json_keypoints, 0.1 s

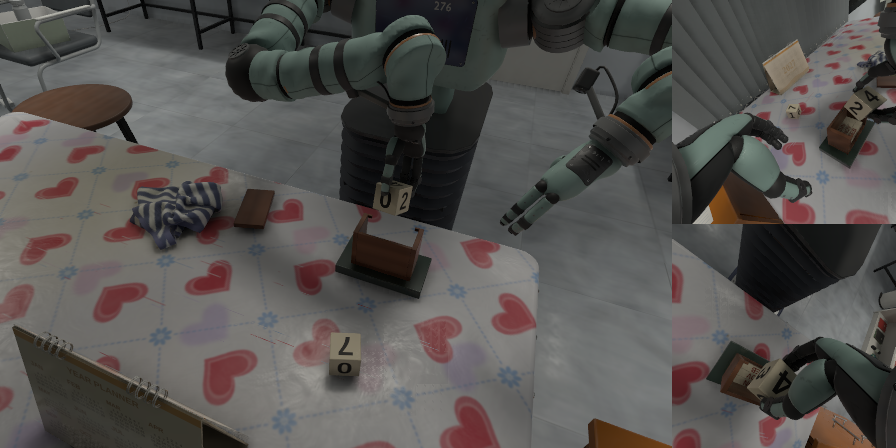R 449 65 150, 59 -3 -81, -76 31 -57, 40, tips 13 13 104, 18 66 105, 4 66 105. L 474 245 196, -24 -32 -92, -92 37 11, 56, tips 13 -5 104, 18 -74 105, 3 -74 105. Base. Camera 963 171 530, -70 -27 -66, -39 92 3
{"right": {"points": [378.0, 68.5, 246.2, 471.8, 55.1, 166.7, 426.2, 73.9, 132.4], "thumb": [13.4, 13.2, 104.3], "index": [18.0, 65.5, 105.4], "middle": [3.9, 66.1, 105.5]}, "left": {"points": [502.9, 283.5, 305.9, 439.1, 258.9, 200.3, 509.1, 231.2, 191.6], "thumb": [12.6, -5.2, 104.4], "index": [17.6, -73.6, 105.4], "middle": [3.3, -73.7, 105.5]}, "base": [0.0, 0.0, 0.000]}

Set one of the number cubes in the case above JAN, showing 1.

{"right": {"points": [376.2, 74.0, 245.5, 444.6, 72.0, 144.4, 403.6, 78.4, 126.6], "thumb": [13.5, 23.8, 102.7], "index": [17.8, 58.2, 104.5], "middle": [3.9, 60.8, 104.4]}, "left": {"points": [463.6, 293.1, 318.9, 417.6, 296.5, 201.7, 485.9, 262.4, 198.8], "thumb": [12.8, -4.4, 104.4], "index": [17.6, -73.9, 105.3], "middle": [3.3, -73.9, 105.5]}, "base": [-0.1, 0.0, 0.000]}
